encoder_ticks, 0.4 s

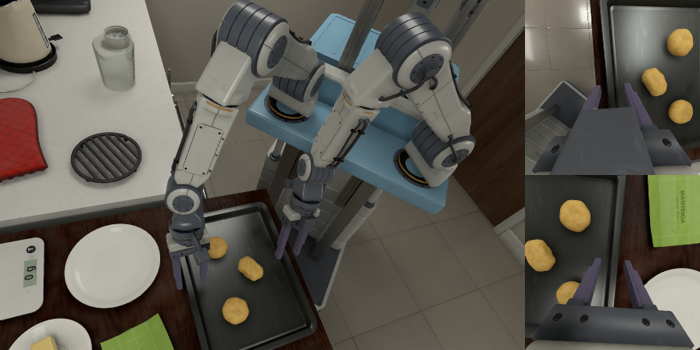R joints 8 47 109 56 20 73, 747 -180 29, 23 25 -94, 73 -69 0, 43. L joints -49 40 133 85 -21 11, 568 -12 30, 35 14 -93, 72 -67 17, 43. Torso joints 824. Camera 1000 -50 787, -63 -12 -77, -42 89 20
2136,2586,3293,2682,2273,2882,43,1494,2508,3566,3019,1812,2170,43,824

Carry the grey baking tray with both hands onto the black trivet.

2129,2618,3278,2729,2261,2839,43,1508,2550,3553,2925,1808,2256,43,824
